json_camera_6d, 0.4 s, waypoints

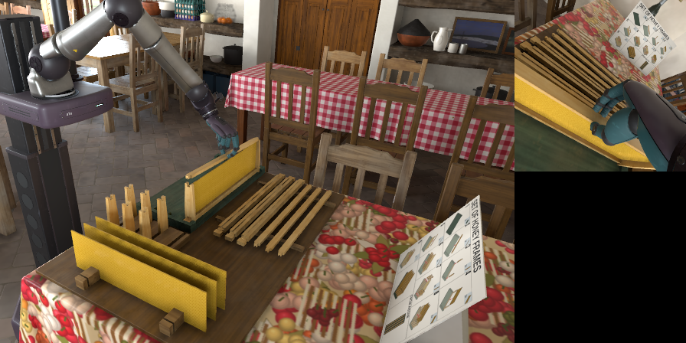R -108 -65 1393, -5 91 42, 88 24 -41, 14, tips 15 34 124, 23 63 125, 6 63 124, -10 43 56, -22 42 51. Base. Camera 1526, 5 -89 -45
{"arm": {"position": [-0.108, -0.065, 1.393], "rotation": [0.471, -0.344, 0.812, 0.881, 0.238, -0.409], "gripper": 0.014, "thumb": [0.015, 0.034, 0.124], "index": [0.023, 0.063, 0.125], "middle": [0.006, 0.063, 0.124], "ring": [-0.010, 0.043, 0.056], "little": [-0.022, 0.042, 0.051]}, "base": [0.000, 0.000, 0.000]}

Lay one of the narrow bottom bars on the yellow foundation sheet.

{"arm": {"position": [-0.107, -0.065, 1.393], "rotation": [0.464, -0.368, 0.806, 0.885, 0.236, -0.402], "gripper": 0.001, "thumb": [0.016, 0.048, 0.119], "index": [0.023, 0.056, 0.123], "middle": [0.006, 0.057, 0.121], "ring": [-0.010, 0.043, 0.056], "little": [-0.021, 0.042, 0.051]}, "base": [0.000, 0.000, 0.000]}
